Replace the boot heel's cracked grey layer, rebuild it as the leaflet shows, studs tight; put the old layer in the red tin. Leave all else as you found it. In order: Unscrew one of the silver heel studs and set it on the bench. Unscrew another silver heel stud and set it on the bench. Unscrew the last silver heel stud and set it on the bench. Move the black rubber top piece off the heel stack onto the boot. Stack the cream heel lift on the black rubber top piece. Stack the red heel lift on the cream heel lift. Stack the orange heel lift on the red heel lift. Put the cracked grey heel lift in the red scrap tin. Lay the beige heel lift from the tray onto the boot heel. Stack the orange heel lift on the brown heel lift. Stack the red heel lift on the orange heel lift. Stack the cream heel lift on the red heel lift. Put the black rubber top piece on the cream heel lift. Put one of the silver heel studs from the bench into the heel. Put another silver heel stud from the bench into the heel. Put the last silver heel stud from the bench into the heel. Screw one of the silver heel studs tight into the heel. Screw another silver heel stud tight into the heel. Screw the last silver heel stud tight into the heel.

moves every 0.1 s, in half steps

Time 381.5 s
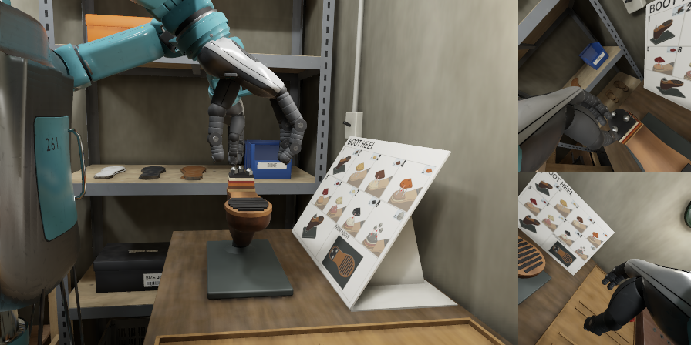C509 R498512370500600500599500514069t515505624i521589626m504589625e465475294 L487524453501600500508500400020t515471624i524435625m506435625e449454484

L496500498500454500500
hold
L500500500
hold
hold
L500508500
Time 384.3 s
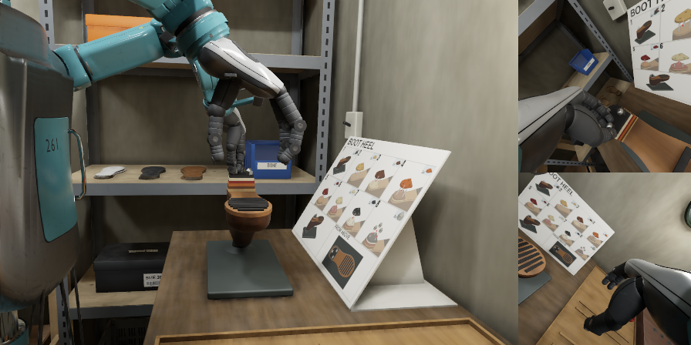C509 R498512370500600500599500514069t515505624i521589626m504589625e465475294 L487529453500600500474500403009t516467624i523441626m507444625e448453486

L502500500500612500500t500490497
L502500500500612500500t500489497i499505498e453490581
L502498500500612500500
L502498498498612502500e440510590
L502500498498610502500
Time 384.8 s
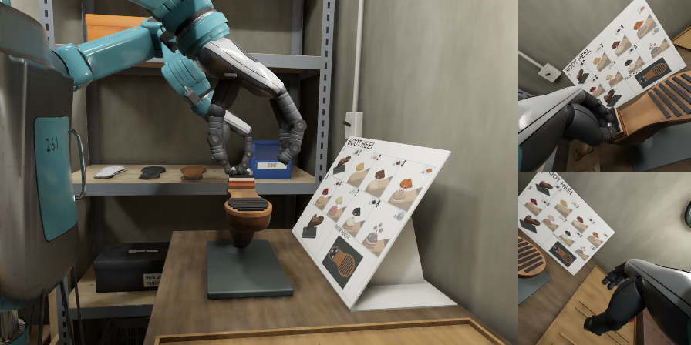C509 R498512370500600500599500514069t515505624i521589626m504589625e465475294 L487529453499600500404499473008t516466624i524442625m507444625e435452507

L500500498500610500500e442520570
L500500498500598500500e455504543
L500500496498580500500
L500500496498568500500t497491497i499507498m500502499e483498513
L502500496498566500500e495524516
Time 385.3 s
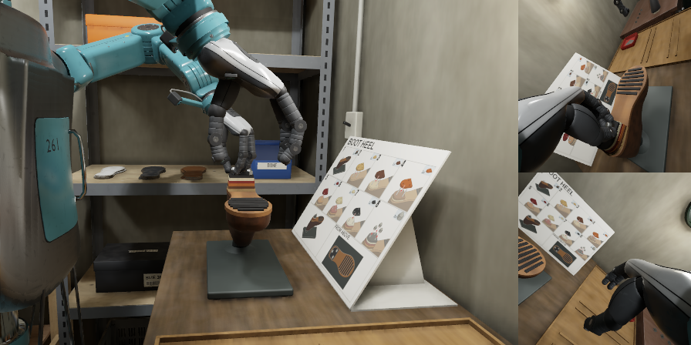C509 R498512370500600500599500514069t515505624i521589626m504589625e465475294 L487529453500600500415500552008t516465624i524442625m507444625e425454518

L502500496500566500500e504562526
L500500496500568500500i499504499e510588527
Re500500502 L500500498500570500500e517590515
L500498498500582500500e530590498
L500500498500598500500
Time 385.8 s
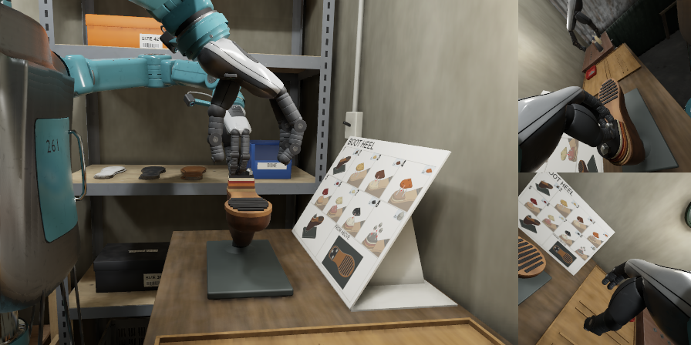C509 R498512370500600500599500514069t515505624i521589626m504589625e465475294 L488529453500600501456500590008t515466624i524442625m506444625e428474523

L498500498500610502500
L498500496500614502500
L498500496500614502500e571512421
L498498498500612500500
L498496498502572500500t500496499i500502500m500501500e544488439
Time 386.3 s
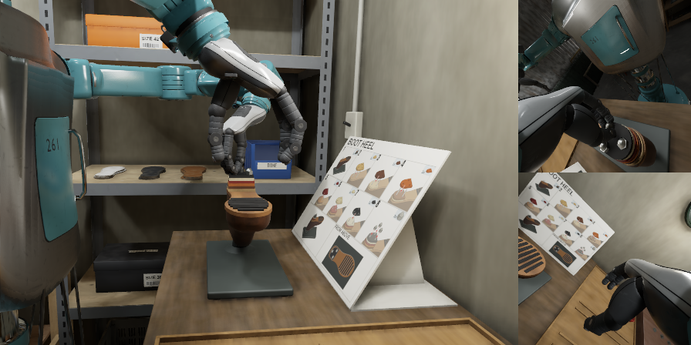C509 R498512370500600500599500514069t515505624i521589626m504589625e465475294 L487529452501600499559500581008t515466624i524442625m506444625e445481507

L498492498502512502500t500501500i500499500m500499500
L498492498502454502500
L498494500502416500500t499501500i500498500m500498500e450490565
L498498500502400500500t500501500i500497500m500497500
L498500500500396500500t500503500i500496500m500496500
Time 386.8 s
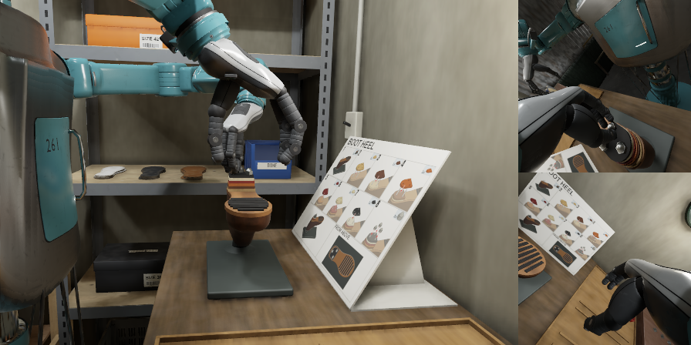C509 R498512370500600500599500514069t515505624i521589626m504589625e465475294 L487528452500600500531500595012t514469625i524440626m507442625e438478515

L500500502500396500500t500504500m500496500e437468554
L500500502500398500500t500502500i500497500m500496500
L500500500498406500500t501500500e455440521
L498500500498418500500i500499500m500498500
L500500500500426500500
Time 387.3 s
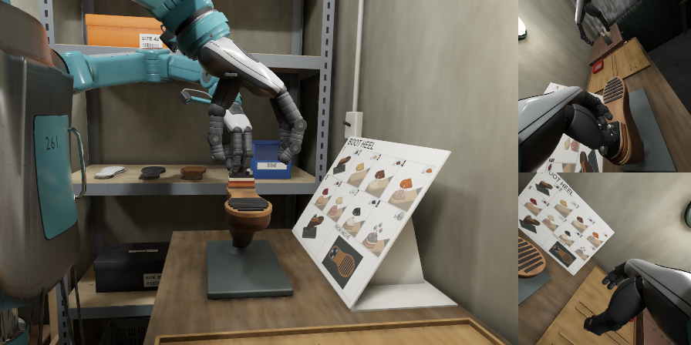C509 R498512370500600500599500514069t515505624i521589626m504589625e465474294 L488528452500600500445500583020t515472625i524436626m507437625e425466523

L498502500500426500500t500499500e496476494
L500500500500424500500e504512502
L502500502500418500500e520528495
L502498502500408498500
L502500500500400498500
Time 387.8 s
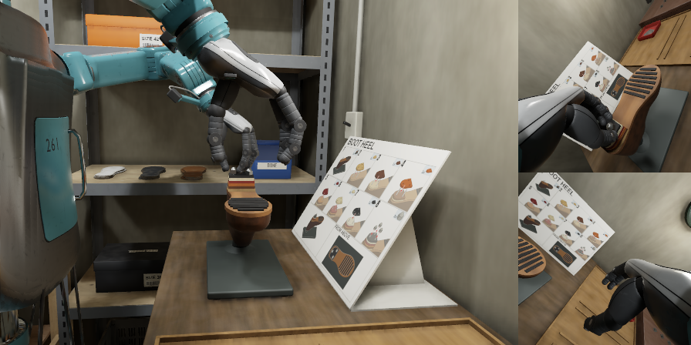C509 R498512370500600500599500514069t515505624i521589626m504589625e465475294 L487528453499600500402499518019t515471625i524436626m507437625e429466521

L502500500500396500500m500499501e562482436
L502500500500394500500
L500500500502394500500e562472412
L498502500502394502500
L498500500502394502500e546482413
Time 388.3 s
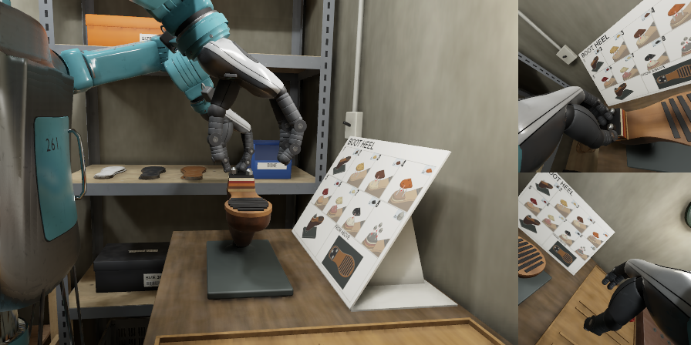C509 R498512370500600500599500514069t515505624i521589626m504589625e465474294 L487528453500600499428500430020t515471625i524436625m507436626e444461502

L498502498500394502500e536478413
L500500500502394500500e529484422
L498500500502398500500t500496500i500503500m500503500e522490432
L498504498500422500500t500494500i500505500m500506500e515494449
L500506498500450500500t500494500i500506500e508496467
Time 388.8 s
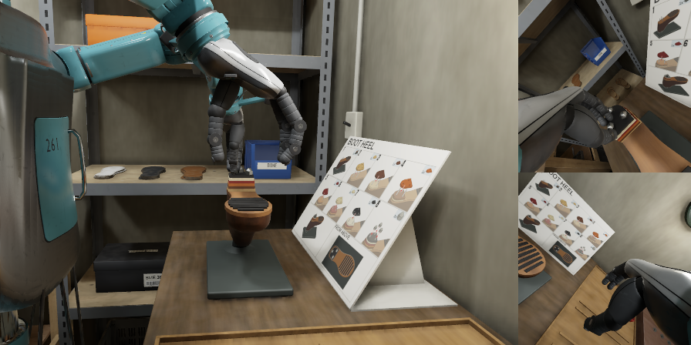C509 R498512370500600500599500514069t515505624i521589626m504589625e465475294 L487528452500600500510500400014t515468625i524438626m507438626e451458483

L500506500500476500500i500506500m500506500
Lt500500499i500501500m500506500
Lt501497499i500502499m500501499
Lt501492498i499504499m499502499
L500502500500508502500t501487497i499505499m499503498
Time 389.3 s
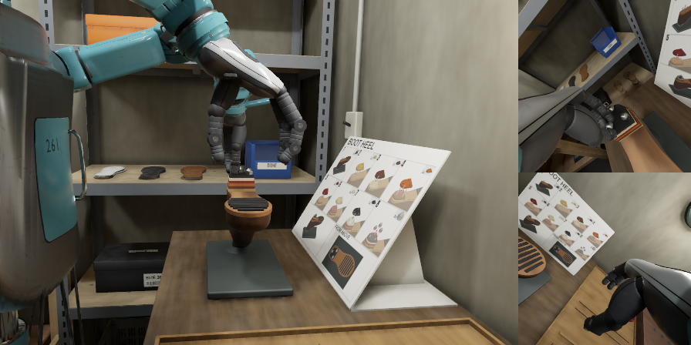C509 R498512370500600500599500514069t515505624i521589626m504589625e465475294 L487529453500600500521500402010t515467625i524441626m507443626e452458481

L502502500500546500500t501489497
L502502502500588500500i499506498e478474537
L500500502500608500500t501489497m500504498
L500500502500612500500t501488497
L502500502500614500500t501488496m500504498e457484577
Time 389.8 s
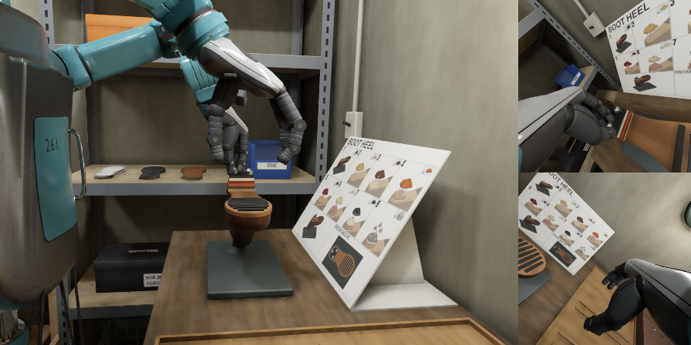C509 R498512370500600500599500514069t515505624i521589626m504589625e465475294 L487529452500600500459500409007t515465625i524442626m506443625e446453491

L502500502500614500500
L502500500500612500500e444504590
L502500500498612500500
L502500500498612500500e435520582
L502500500498608500500
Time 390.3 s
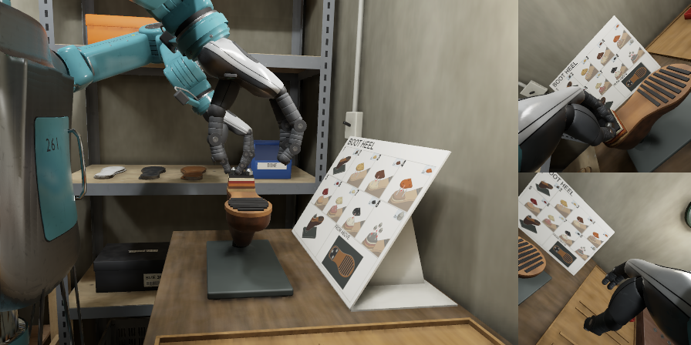C509 R498512370500600500599500514069t515505624i521589626m504589625e465475294 L487529453499600500401499489007t515465624i524442626m506443625e431455514

L502500498498594500500e458502537
L502502496498578500500i498507498
L502502496500568500500
L502500496500566500500e497540520
L502500496500568500500e506568524
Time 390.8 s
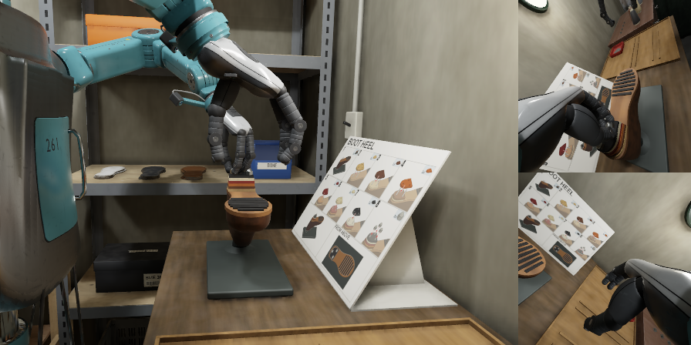C509 R498512370500600500599500514069t515505624i521589626m504589625e465475294 L487529453500600501425500566007t515466624i524443626m506444625e425458521

L502500498498568502500e511584521
L500500496498574502500t499488497i499505498e522590507
L500500496500588502500e537584488
L500500496500602502500
L500500496498610502500
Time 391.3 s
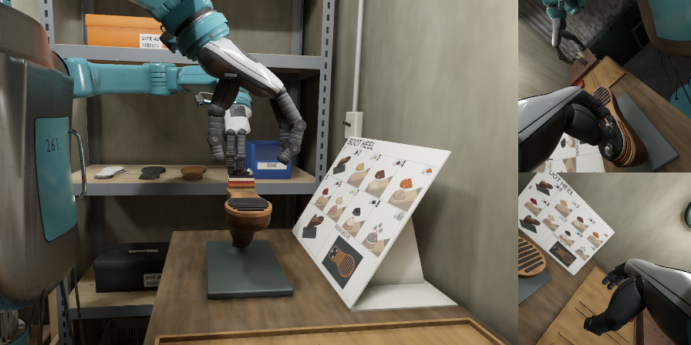C509 R498512370500600500599500514069t515505624i521589626m504589625e465475294 L488529453501600501490499599007t515466625i524443626m506444625e432479520

L498500496498614502500e570520429
L498500496500614502500
L498498496500600502500t500492497i499504498m500502499e563494418
L498496496500548502500t500498500i500501500m500501500
L498492496502488502500t500501500i500499500m500499500
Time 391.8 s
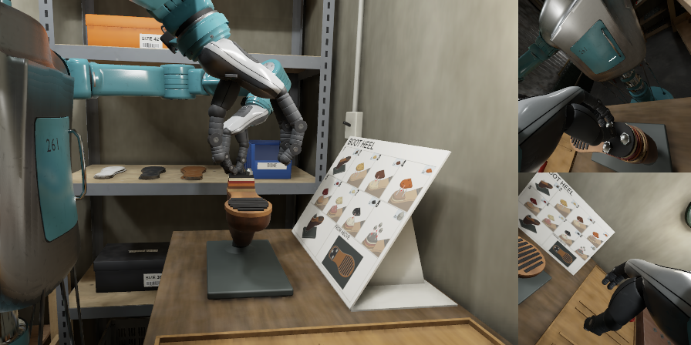C509 R498512370500600500599500514069t515505624i521589626m504589625e465475294 L488529452500600499567500574008t515466625i524442626m506444625e447480504

L496492498502438502500t500501500i500499500
L498496498500408500500t500501500i500498500m500498500e444488570
L500500500500396500500t500501500i500497500m500497500
L498500500500394502500t500504499i500494500m500494500
L498500500498396500500i499496500e437468552
